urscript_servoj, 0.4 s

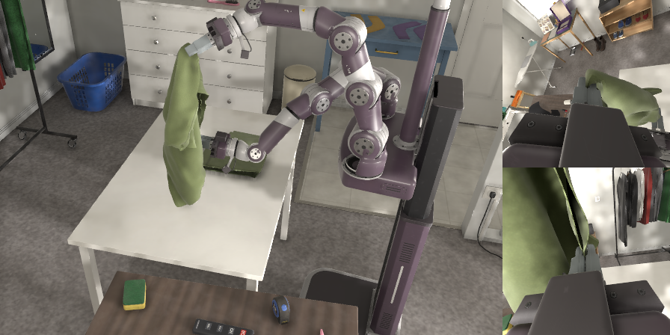R joints -44 60 46 28 42 -59 -29, 640 196 314, 98 16 11, 16 -99 0, 6. L joints -6 15 -2 81 -58 48 20, 601 273 673, 71 55 -44, 14 -72 -68, 4. Torso joints 808. Base. Camera 26 1530 1264, 23 -77 -59, -95 -31 3
servoj([-0.7709, 1.0505, 0.7992, 0.4812, 0.7304, -1.0308, -0.5073]) # right
rq_move(239) # right
servoj([-0.1082, 0.2602, -0.0427, 1.4107, -1.0083, 0.8342, 0.3537]) # left
rq_move(243) # left
set_torso([0.808])
set_base([0.000, 0.000, 0.0000])

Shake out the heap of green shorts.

servoj([-0.7710, 1.0498, 0.8000, 0.4814, 0.7302, -1.0313, -0.5068]) # right
rq_move(246) # right
servoj([-0.1092, 0.2582, -0.0419, 1.4126, -1.0139, 0.8333, 0.3609]) # left
rq_move(246) # left
